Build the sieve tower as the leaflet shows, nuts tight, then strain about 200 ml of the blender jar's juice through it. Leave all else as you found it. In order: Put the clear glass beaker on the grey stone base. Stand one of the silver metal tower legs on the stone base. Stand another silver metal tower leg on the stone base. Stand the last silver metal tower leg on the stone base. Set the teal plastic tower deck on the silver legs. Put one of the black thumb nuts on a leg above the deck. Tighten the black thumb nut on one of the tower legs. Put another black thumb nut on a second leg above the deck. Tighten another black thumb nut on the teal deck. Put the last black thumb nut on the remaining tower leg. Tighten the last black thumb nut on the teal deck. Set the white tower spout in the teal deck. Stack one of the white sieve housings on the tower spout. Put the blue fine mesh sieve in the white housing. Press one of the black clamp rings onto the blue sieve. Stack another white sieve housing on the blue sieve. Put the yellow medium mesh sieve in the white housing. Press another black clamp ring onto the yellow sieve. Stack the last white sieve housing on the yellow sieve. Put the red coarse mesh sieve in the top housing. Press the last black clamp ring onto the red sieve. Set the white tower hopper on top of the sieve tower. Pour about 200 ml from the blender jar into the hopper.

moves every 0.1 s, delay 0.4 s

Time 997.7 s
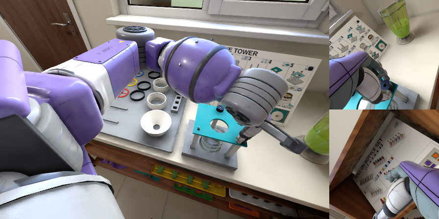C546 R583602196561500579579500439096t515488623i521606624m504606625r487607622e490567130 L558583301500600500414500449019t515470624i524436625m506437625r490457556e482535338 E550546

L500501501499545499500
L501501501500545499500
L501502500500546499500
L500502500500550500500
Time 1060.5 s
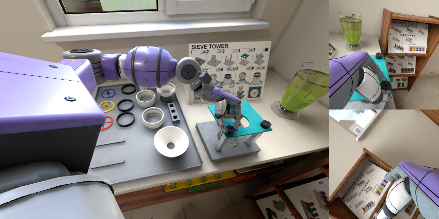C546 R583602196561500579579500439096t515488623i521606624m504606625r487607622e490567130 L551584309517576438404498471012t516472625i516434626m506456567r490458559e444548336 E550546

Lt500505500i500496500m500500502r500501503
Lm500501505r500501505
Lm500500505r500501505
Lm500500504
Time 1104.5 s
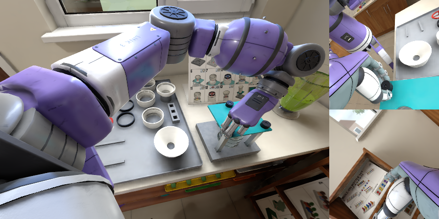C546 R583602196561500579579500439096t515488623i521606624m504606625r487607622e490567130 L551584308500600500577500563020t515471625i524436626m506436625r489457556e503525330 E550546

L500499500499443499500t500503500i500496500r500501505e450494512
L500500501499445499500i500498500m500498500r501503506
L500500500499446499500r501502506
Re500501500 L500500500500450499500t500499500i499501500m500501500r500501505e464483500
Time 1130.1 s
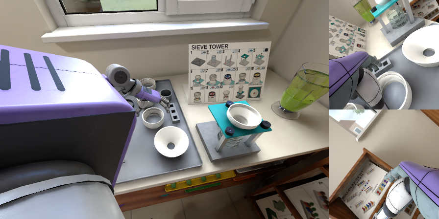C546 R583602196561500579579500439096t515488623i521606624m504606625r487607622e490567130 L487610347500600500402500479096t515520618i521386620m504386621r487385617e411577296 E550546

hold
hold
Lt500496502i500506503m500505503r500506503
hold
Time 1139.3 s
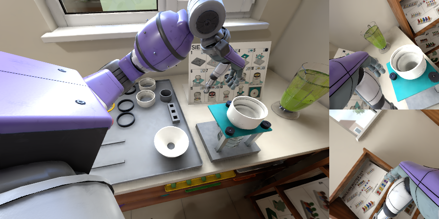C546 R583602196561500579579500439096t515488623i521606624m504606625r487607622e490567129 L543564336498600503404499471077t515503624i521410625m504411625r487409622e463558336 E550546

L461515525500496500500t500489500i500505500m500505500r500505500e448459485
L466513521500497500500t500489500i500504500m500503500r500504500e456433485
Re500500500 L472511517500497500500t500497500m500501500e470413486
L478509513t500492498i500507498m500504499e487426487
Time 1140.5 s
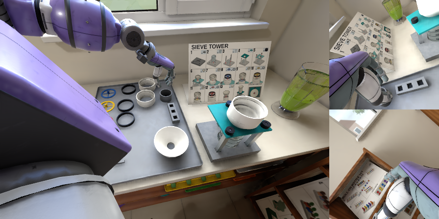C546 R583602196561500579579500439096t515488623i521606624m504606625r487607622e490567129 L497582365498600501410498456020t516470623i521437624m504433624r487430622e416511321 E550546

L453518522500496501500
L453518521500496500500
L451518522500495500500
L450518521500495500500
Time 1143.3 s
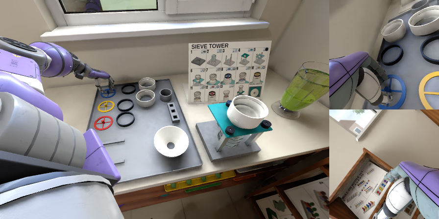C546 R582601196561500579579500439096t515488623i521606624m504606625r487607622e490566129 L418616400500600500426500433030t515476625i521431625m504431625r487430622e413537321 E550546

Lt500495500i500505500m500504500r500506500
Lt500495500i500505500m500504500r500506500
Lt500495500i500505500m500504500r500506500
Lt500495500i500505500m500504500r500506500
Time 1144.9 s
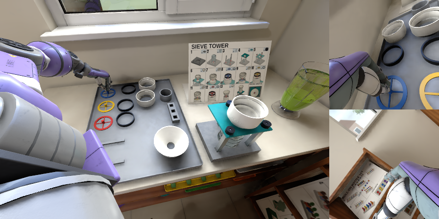C546 R582601196561500579579500439096t515488623i521606624m504606625r487607622e490566129 L418614399500600500426500433000t515458624i521448626m504447625r487451622e412537321 E550546

L546480476500506500500t501490497i499508497
L547481475500507500500t501494498i499506498m500501500
L548482474500507499500t501497499i499504498m500499500e492495488
L546482475500506499500t501497499i500503499
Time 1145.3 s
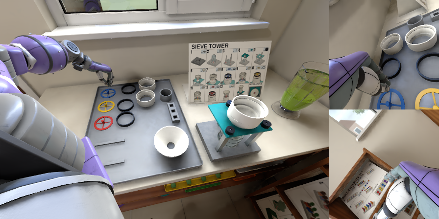C546 R582601196561500579579500439096t515488623i521606624m504606625r487607622e490566129 L427603394500600500423500436000t514456624i521448626m504448625r487449622e404534312 E550546

L545482475499506499500
L546482475499507499500t501496498m500501500
L546483475499507500500m500501500
L546483475499506500500
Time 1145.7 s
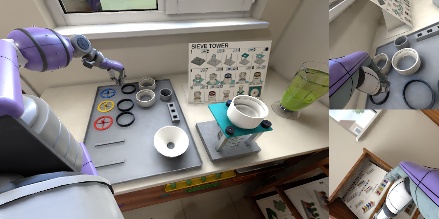C546 R582601196561500579579500439096t515488623i521606624m504606625r487607622e490566129 L447594384499600501417500444000t514457624i521448626m504447625r487449622e399530306 E550546

L546482475500506499500e507501510
L546482475500506499500t501496499e508502511
L546482475500507500500e511501515
L546483475499507500500e514502518
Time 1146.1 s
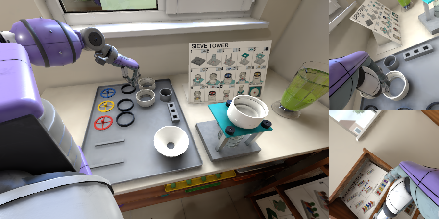C546 R582601196561500579579500439096t515488623i521606624m504606625r487607622e490566129 L467586373499600500412499452000t514457624i522448626m504448625r487449622e399527306 E550546

L546481476500506499500
L545483475500506500500
L545482475500506500500
L545483476499506500500
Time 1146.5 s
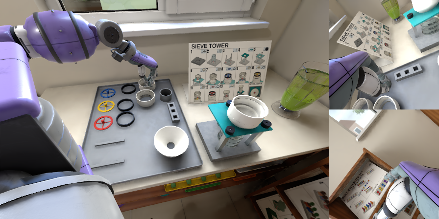C546 R583601196561500579579500439096t515488623i521606624m504606625r487607622e490567129 L487579362499600500408500461000t514457624i522448626m504448625r487449622e403528311 E550546

L547482475499507500500
L547482475500507500500
L546482475500506499500
L545482475500506499500e541498522
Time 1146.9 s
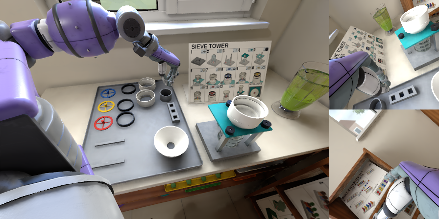C546 R582601196561500579579500439096t515488623i521606624m504606625r487607622e490566129 L506571351499600500405499469000t514457624i522448626m504448625r487449622e411528320 E550546

L546482475500506500500e545494520
L546482475500507500500
L547487474500507500500
L547493475500506500500
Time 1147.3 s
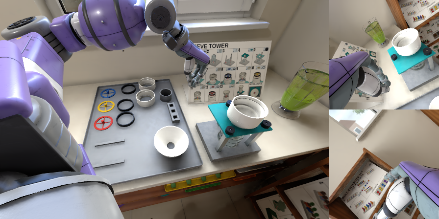C546 R582601196561500579579500439096t515488623i521606624m504606625r487607622e490566129 L526563340500600500402500478000t514457624i522448626m504448625r487449622e427530331 E550546

L548496474500506499500e552495506
L546499474500506499500
L535504480500505500500
L523509488500504500500
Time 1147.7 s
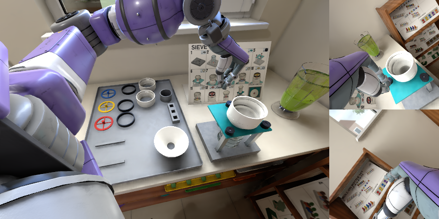C546 R583602196561500579579500439096t515488623i521606624m504606625r487607622e490567130 L547558329499600500401499488000t514457624i522448626m504448625r487449622e449528339 E550546

L511508495
L503503498
hold
hold
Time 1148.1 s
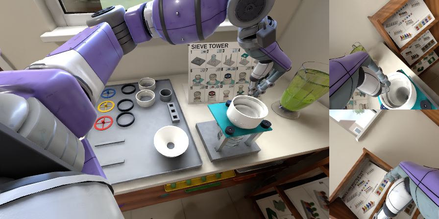C546 R582602196561500579579500439096t515488623i521606624m504606625r487607622e490567129 L563558320499600500400499496000t514457624i522448626m504448625r487449622e469526340 E550546

hold
Le502509500
Le504521500
Le509529498
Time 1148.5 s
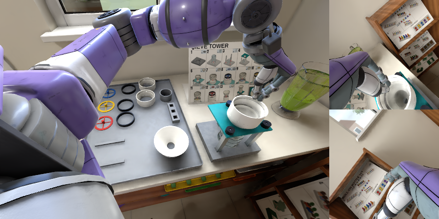C546 R583602196561500579579500439096t515488623i521606624m504606625r487607622e490567129 L565559319499600500400499497000t514457624i522448626m504448625r487449622e472527340 E550546

Le510531497
Le512530495
Lt501497499e514531493
Le515531491
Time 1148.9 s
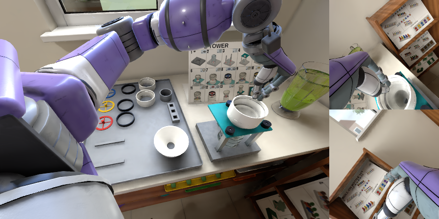C546 R582601196561500579579500439096t515488623i521606624m504606625r487607622e490566129 L565559319499600500400499497000t514457624i522448626m504448625r487449622e473531340 E550546

Le517531489
Le519530487
Le521530485
Le522528483
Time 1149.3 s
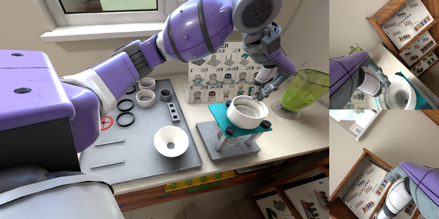C546 R583602196561500579579500439096t515488623i521606624m504606625r487607622e490567129 L565559319499600500400499497000t514457624i522448626m504448625r487449622e478545338 E550546

Le515518487
hold
hold
hold
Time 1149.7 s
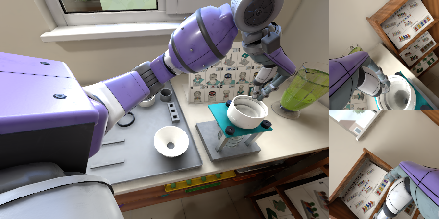C546 R582601196561500579579500439096t515488623i521606624m504606625r487607622e490566129 L565559319499600500400499497000t514457624i522448626m504448625r487449622e486557333 E550546

hold
L491501507500498500500i500503499e487497506
L481502515500496500500t500502500i500498500m500496501r500495500e473496511
L469504524500493500500t500512501i501489501m500490501r500492500e462499511
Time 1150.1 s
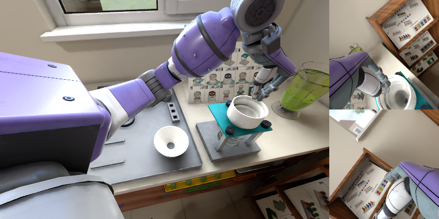C546 R582602196561500579579500439096t515488623i521606624m504606625r487607622e490566129 L565559319499600500400499497000t514457624i522448626m504448625r487449622e490562329 E550546

L461506530500491500500t500518500i500488499m500486500r500482501
L457509532500490500500t500516500i500482501m500487500r500486500
L457513531500491500500i499490499r500490500
L456516531500491500500
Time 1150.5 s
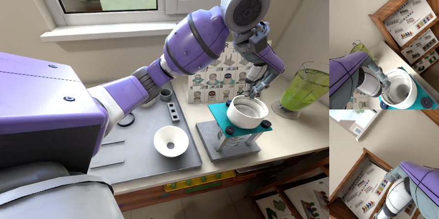C546 R582601196561500579579500439096t515488623i521606624m504606625r487607622e490566129 L560560323499600500400499493000t514458624i522447626m504446625r487447622e484561332 E550546

L457517530500491500500t501501500i499500499
L456517530500490500500t501500500
L456517529500490501500
L457517528500491501500e455497485
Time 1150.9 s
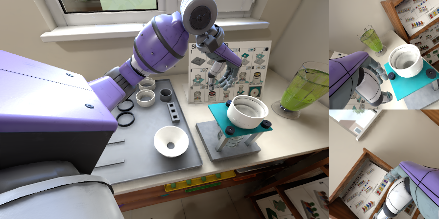C546 R582601196561500579579500439096t515488623i521606624m504606625r487607622e490566129 L542564336500600500402500479030t514476624i521430626m504431625r487431622e463563334 E550546

L455518528500491500500e458500481
L455518527500490500500e465506478
L456517526500490501500e475512478
L455518526500490501500
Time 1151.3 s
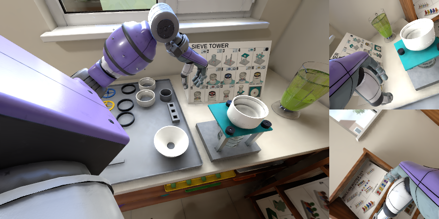C546 R582601196561500579579500439096t515488623i521606624m504606625r487607622e490566129 L523571349500600500406500465031t515476624i521430625m504431625r487430622e440562330 E550546

L454519525500491501500
L454519525500491501500
L453518525500490501500
L454518524500490501500
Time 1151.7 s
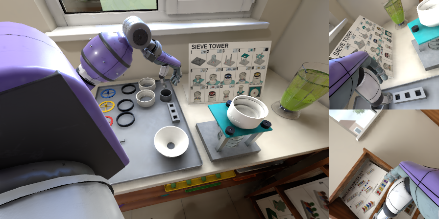C546 R582602196561500579579500439096t515488623i521606624m504606625r487607622e490566129 L504579361500600500412500452031t515476624i521430625m504431625r487430622e425564321 E550546

L454518522500491501500
L453518522500491500500
L453518522500490500500
L454518521500490501500
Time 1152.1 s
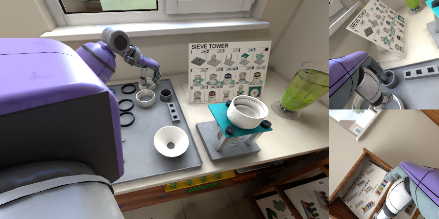C546 R583602196561500579579500439096t515488623i521606624m504606625r487607622e490566129 L483586372500600500420500440031t515476624i521430625m504431625r487430622e419571312 E550546

L453517521500491501500
L452518520500491501500
L453517519500490500500
L451517519500490500500
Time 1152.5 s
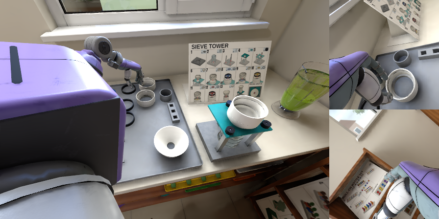C546 R583602196561500579579500439096t515488623i521606624m504606625r487607622e490566129 L463594382501600500429500429031t515476624i521430625m504431625r487430622e416575306 E550546

L451517519501491501500
L451517519501491501500
L453517517500491501500
L465517513500493501500
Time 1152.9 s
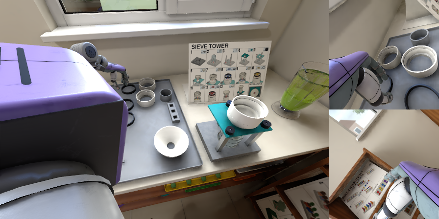C546 R582602196561500579579500439096t515488623i521606624m504606625r487607622e490566129 L443601390501600499440500420031t515476624i521430625m504431625r487430622e415575304 E550546

L480515508501496501500
L492510503
L498503501500499500500
hold
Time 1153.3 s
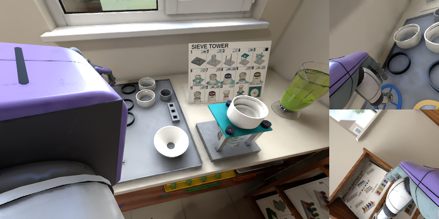C546 R583602196561500579579500439096t515488623i521606624m504606625r487607622e490566129 L422609398500600499451500413031t515476624i521430625m504431625r487430622e414572306 E550546

hold
L499509502501500501500
L497517503
L497518502
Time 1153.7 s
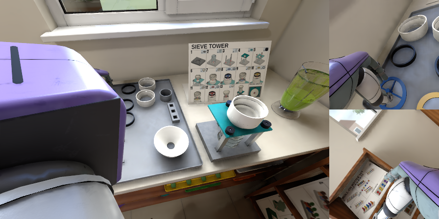C546 R582602196561500579579500439096t515488623i521606624m504606625r487607622e490566129 L419612399500600500453500412031t515476624i521430625m504431625r487430622e415572307 E550546

L499513501
L500507500
hold
hold
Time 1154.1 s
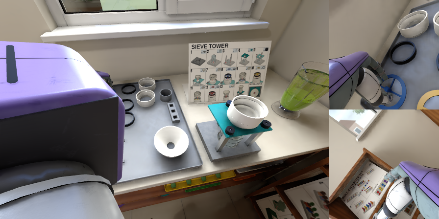C546 R583602196561500579579500439096t515488623i521606624m504606625r487607622e490567129 L418618400500600500453500412031t515476624i521430625m504431625r487430622e416572308 E550546

Lt500498500i500503500m500503500r500504500
Lt500495500i500505500m500505500r500506500
Li500505500m500505500r500506500
Lt500496500i500506500m500505500r500506500
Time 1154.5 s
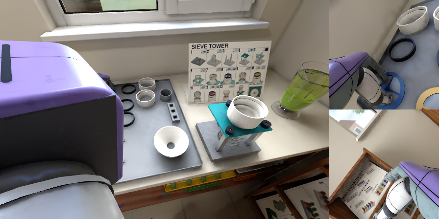C546 R583602196561500579579500439096t515488623i521606624m504606625r487607622e490567129 L418619400500600500453500412031t515476624i521430625m504431625r487430622e417573308 E550546

Lt500496500i500506500m500505500r500506500
Li500506500m500505500r500506500
Lt500496500i500506500m500505500r500506499
Lt500496500i500506500m500506500r500506499
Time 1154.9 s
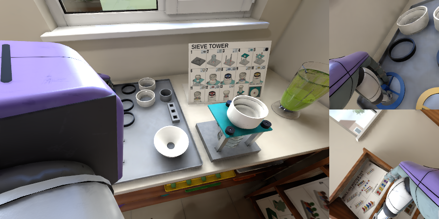C546 R582602196561500579579500439096t515488623i521606624m504606625r487607622e490567129 L418619400500600500453500412021t515472624i521435626m504436625r487436622e417573308 E550546

Lt500496500i500506500m500506500r500506500
Lt500498500i500504500m500506500
Li500503499m500501499r500505500
L500501500t500493498i500504498m500500499
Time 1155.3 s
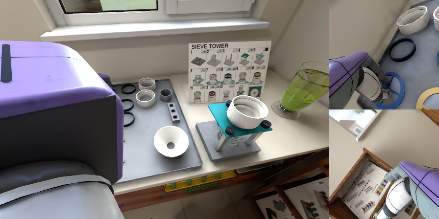C546 R583602196561500579579500439096t515488623i521606624m504606625r487607622e490567129 L418619400500600500453500412010t515467624i521443626m504442626r487444622e417573308 E550546

Lt501488496i500506497m500501498
Lt501491497i500505498
L500499500t501493498m500503499r500501500
L500496500
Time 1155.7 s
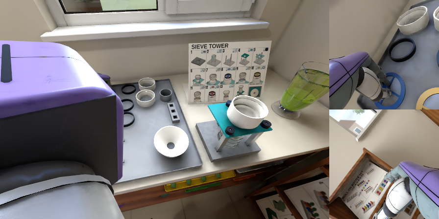C546 R582602196561500579579500439096t515488623i521606624m504606625r487607622e490567129 L418619400500600500453500412006t515466625i521446626m504446625r487451622e417573308 E550546

L502491499500501500500
L509478495500503500500
L519466490500506500500
L532468483500510500500
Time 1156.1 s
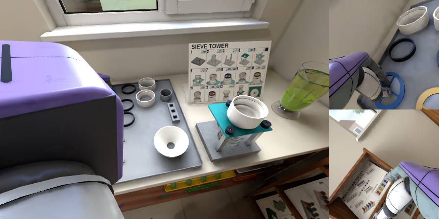C546 R582602196561500579579500439096t515488623i521606624m504606625r487607622e490567129 L418619400500600500453500412004t515465624i522447625m504445625r487452622e417573308 E550546

L541477477500513500500t500493498m501504498
L545482475500514500500t500492498m501505498
L546482475499514500500m501506497
L546482475499514499500t498493498i499503499
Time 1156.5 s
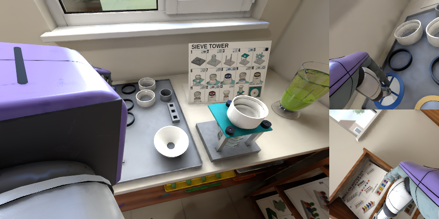C546 R583602196561500579579500439096t515488623i521606624m504606625r487607622e490567129 L423609397499600501447500415002t516464624i521448625m504445626r487452622e414572306 E550546

L546482475499514499500
L546482475499514499500
L546481475500515499500
L547482475500515500500
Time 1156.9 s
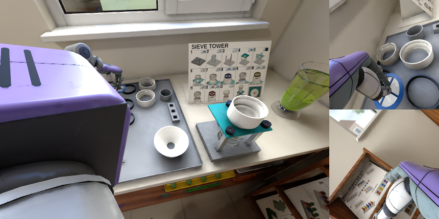C546 R583602196561500579579500439096t515488623i521606624m504606625r487607622e490567129 L443600386499600501431500427000t517462624i521450624m504444626r487452622e413575302 E550546

L547481475499514500500
L547481475499514499500
L545482476499514499500
L545482475500514499500
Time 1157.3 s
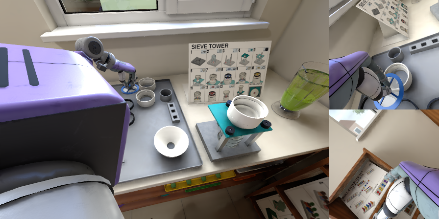C546 R583602196561500579579500439096t515488623i521606624m504606625r487607622e490567129 L462592375499600501418500443000t517463624i520451624m504444626r487452622e414575302 E550546

L546481475500515499500e511487521
L547481475500515499500e512483524
L546481476499514500500e512477526
L546481476499514499500
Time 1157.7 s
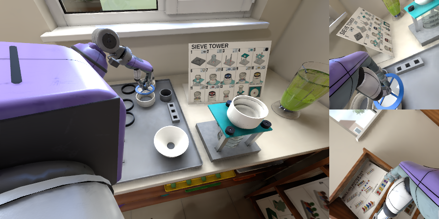C546 R583602196561500579579500439096t515488623i521606624m504606625r487607622e490567129 L482584365499600501408499461000t517463624i520451624m504444626r487452622e416572308 E550546

L547481475500514499500
L544482476500513499500e520472525
L540483479500512499500e533494521
L542483478499513499500e547509520
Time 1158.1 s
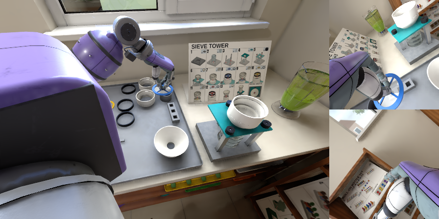C546 R583601196561500579579500439096t515488623i521606624m504606625r487607622e490567129 L502576354499600500402499482000t517463624i520451624m504444626r487452622e421564318 E550546

L546482477499514499500t497496499i500502500e557513518
L547481476500514499500i500501500
L547480475500514499500
L547485474500514499500
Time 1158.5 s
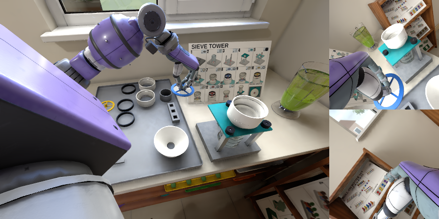C546 R583601196561500579579500439096t515488623i521606624m504606625r487607622e490566129 L520569343499600501400499502000t517463624i520451624m504444626r487452622e430554329 E550546

L547491474500514499500
L549495473500515499500
L548498474500514500500t498494498i500501500
L539503479500512500500t498493497i500502499
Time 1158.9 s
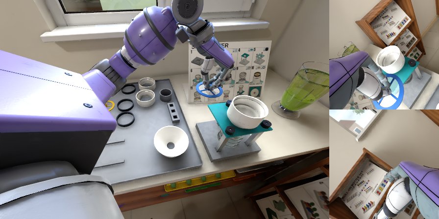C546 R582601196561500579579500439096t515488623i521606624m504606625r487607622e490566129 L540561333499600500403499522001t516464624i520451624m504445626r487452622e456557335 E550546

L524509487500508499500t498492497m500506497
L511508494i500502499m500507497
L504504498500501499500
hold
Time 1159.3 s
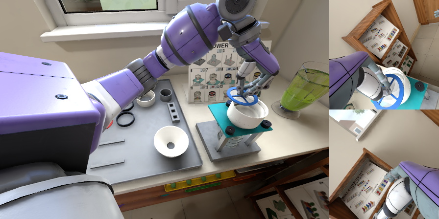C546 R582601196561500579579500439096t515488623i521606624m504606625r487607622e490566129 L560559321499600500410499543001t516464624i520451624m504445626r487452622e480556334 E550546

hold
L499506499502499499500
L499513497504499498500
L499514498
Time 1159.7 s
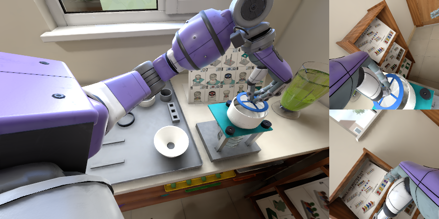C546 R582601196561500579579500439096t515488623i521606624m504606625r487607622e490566129 L565562319500600500412500548000t516464624i521452624m504445626r487452622e486557332 E550546

L500513499
L500513500
L500515500
L500515500501500500500
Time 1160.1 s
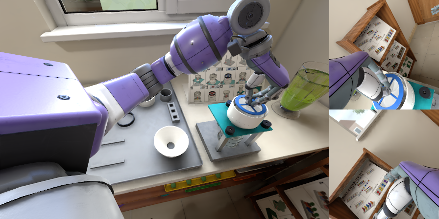C546 R582601196561500579579500439096t515488623i521606624m504606625r487607622e490566129 L565565318502600504412500547000t516464624i521452624m504445626r487452622e485559332 E550546

L500513500
L500507500
hold
hold
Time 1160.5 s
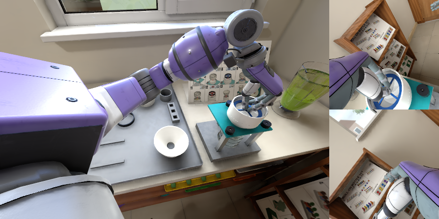C546 R582601196561500579579500439096t515488623i521606624m504606625r487607622e490566129 L565571318502600504412500547000t516464624i521452624m504445626r487452622e482562331 E550546

Lt499496499i500501500m500503499
Lt500501500i500501500m500501500
Li500499500m500499500r500499500
Lt500501500i500498500m500498500r500498500
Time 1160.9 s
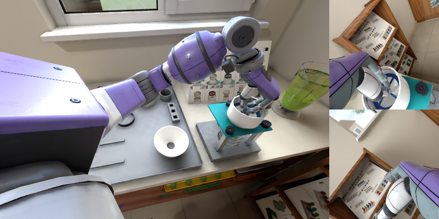C546 R582601196561500579579500439096t515488623i521606624m504606625r487607622e490566129 L565574318502600505412500547000t516464624i521452624m504445626r487452622e482564331 E550546

Lt500502500i500497500m500497500r500497500
Lt500503500i500496500m500497500r500496500
L500501500t499510500i500487501m500490500r500489500
Lt499513500i500485501m500490500r500484501
